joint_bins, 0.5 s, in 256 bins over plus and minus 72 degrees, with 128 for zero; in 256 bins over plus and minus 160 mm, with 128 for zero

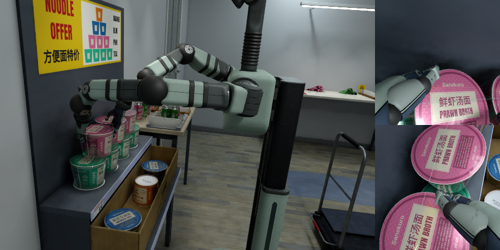R joints 119 -18 44 68 47 -12 124, 624 75 424, 69 50 -52, -4 -70 -72, 28, tips 50 78 70, 28 114 88, 5 124 91, -18 115 90. L joints 97 31 72 56 39 -40 2, 637 119 431, -25 -90 -37, -73 -7 68, 25, tips 50 -79 70, 27 -112 90, 5 -122 94, -18 -110 93. Torso joints 790. Base. Camera 154 1096 773, 11 -95 -29, -99 -13 7

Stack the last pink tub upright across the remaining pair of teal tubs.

129 131 130 133 129 131 128 116 134 124 130 129 136 120 128 130 126 128 131 125 129 126 125 120 128 122 126 115 133 131 129 129 120 121 128 125 126 126 118 119 127 128 128 128
